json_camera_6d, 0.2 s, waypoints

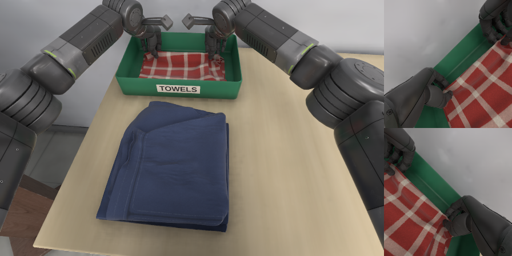R 65 -255 662, 0 54 84, -13 -84 53, 1, tips 17 42 122, 21 58 126, 4 58 125, -12 52 122, -28 54 109. L -127 -259 670, 0 54 84, -22 82 -53, 0, tips 16 -44 121, 19 -59 126, 5 -58 126, -13 -52 122, -28 -54 109. Base. Head 0 46. Camera 444, 0 -56 -83
{"right": {"position": [0.065, -0.255, 0.662], "rotation": [-0.992, 0.109, -0.069, -0.129, -0.837, 0.531], "gripper": 0.001, "thumb": [0.017, 0.042, 0.122], "index": [0.021, 0.058, 0.126], "middle": [0.004, 0.058, 0.125], "ring": [-0.012, 0.052, 0.122], "little": [-0.028, 0.054, 0.109]}, "left": {"position": [-0.127, -0.259, 0.670], "rotation": [0.975, 0.187, -0.119, -0.222, 0.821, -0.526], "gripper": 0.000, "thumb": [0.016, -0.044, 0.121], "index": [0.019, -0.059, 0.126], "middle": [0.005, -0.058, 0.126], "ring": [-0.013, -0.052, 0.122], "little": [-0.028, -0.054, 0.109]}, "base": [0.000, 0.000, 0.000], "head": [0.002, 0.800]}

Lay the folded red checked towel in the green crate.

{"right": {"position": [0.067, -0.256, 0.669], "rotation": [-0.992, 0.107, -0.071, -0.129, -0.828, 0.547], "gripper": 0.000, "thumb": [0.017, 0.057, 0.117], "index": [0.020, 0.046, 0.121], "middle": [0.004, 0.052, 0.123], "ring": [-0.012, 0.052, 0.122], "little": [-0.028, 0.054, 0.109]}, "left": {"position": [-0.128, -0.261, 0.676], "rotation": [0.975, 0.186, -0.123, -0.222, 0.811, -0.541], "gripper": 0.000, "thumb": [0.017, -0.056, 0.117], "index": [0.021, -0.046, 0.121], "middle": [0.005, -0.051, 0.123], "ring": [-0.013, -0.052, 0.122], "little": [-0.028, -0.054, 0.109]}, "base": [0.000, 0.000, 0.000], "head": [0.002, 0.800]}
